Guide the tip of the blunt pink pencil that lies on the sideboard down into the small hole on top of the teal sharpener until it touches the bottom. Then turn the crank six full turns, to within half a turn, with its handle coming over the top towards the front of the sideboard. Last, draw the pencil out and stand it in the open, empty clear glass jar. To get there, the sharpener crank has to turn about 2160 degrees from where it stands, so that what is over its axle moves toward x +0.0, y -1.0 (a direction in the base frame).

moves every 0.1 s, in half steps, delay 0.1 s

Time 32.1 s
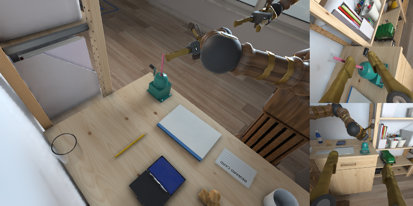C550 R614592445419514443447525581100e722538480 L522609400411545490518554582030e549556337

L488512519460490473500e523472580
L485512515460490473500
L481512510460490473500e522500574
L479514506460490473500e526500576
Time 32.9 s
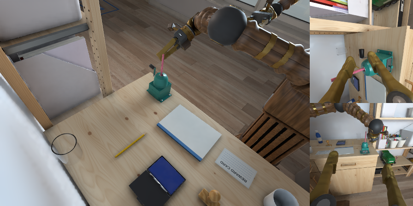C550 R614592445419514443447525581100e722538480 L515614405431558456532578554030e556551356

L477516486464492477500
L480518480469494481500
L484516479479496486500
L491510483487498491500
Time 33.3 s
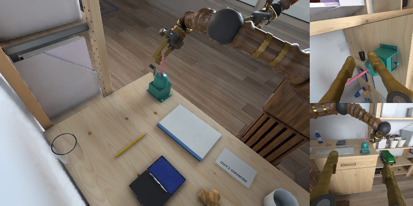C550 R614592445419514443447525581100e722538480 L511617403440556443539583540030e558556362

L499504490494498496500
hold
hold
hold
L497504490500500500497
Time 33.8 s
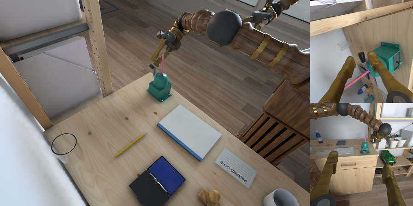C550 R614592445419514443447525581100e722538480 L511617402442556441541583538030e558556363

L489512483500502500495
L482518474
L480520472500500502497
L482516474
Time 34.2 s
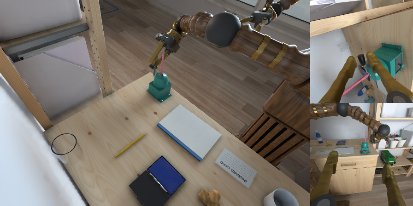C550 R614592445419514443447525581100e722538480 L508620399442556441541583538022e557557361

L486514479
L491508485
L497504490
hold
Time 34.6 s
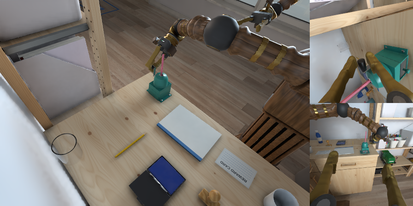C550 R614592445419514443447525581100e722538480 L506622397441555441540583538022e556559360

hold
L504498494500500500478
hold
hold
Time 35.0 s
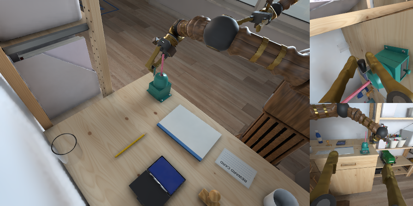C550 R614592445419514443447525581100e722538480 L506622397441556441540583538008e556559360

L502496496500500500500
hold
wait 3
L510496503
L517498509
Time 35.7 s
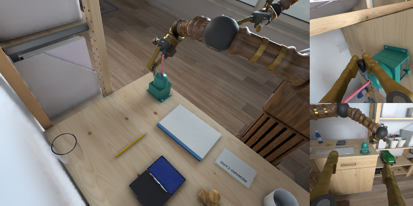C550 R614592445419514443447525581100e722538480 L506622397442556441541583538007e556559360

L527502518
L534508525
L536518525502502498500
L536524527
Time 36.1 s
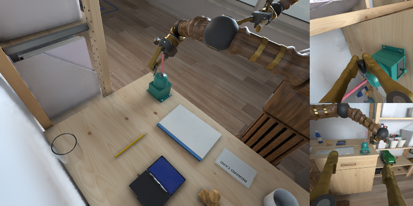C550 R614592445419514443447525581100e722538480 L508624399442555440540584538006e557560363

L532530523
L530536521
L525538514
L519542510
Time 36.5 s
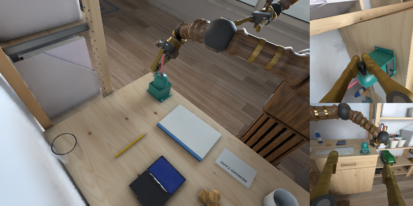C550 R614592445419514443447525581100e722538480 L510629401442555440540584538002e558564366

L512542505
L506542499
L499540492
L491536485
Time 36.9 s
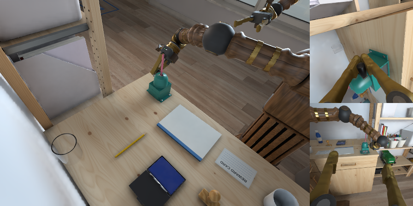C550 R614592445419514443447525581100e722538480 L510635401441555441540583538000e558567366

L484528477
L476520470
L471508465
L471496465
